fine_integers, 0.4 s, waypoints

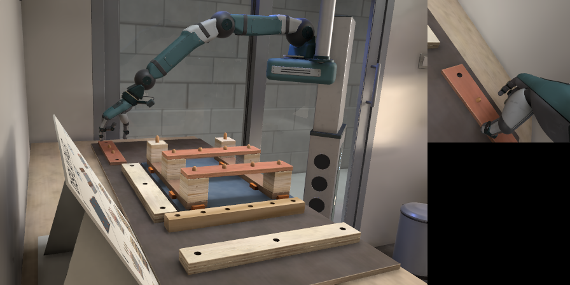R 598 515 78, 12 -9 -99, 58 81 0, 47, tips 15 4 124, 15 90 126, 6 44 74. Base. Camera -253 1667 414, 36 -90 -24, -92 -38 5
59811,51467,7784,9175,28558,-693,4735,1547,433,12418,1544,8961,12553,647,4375,7369,0,0,0

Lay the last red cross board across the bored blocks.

61208,50922,7209,9637,28473,-623,4712,1537,466,12419,1553,8997,12545,648,4379,7351,-2,0,3
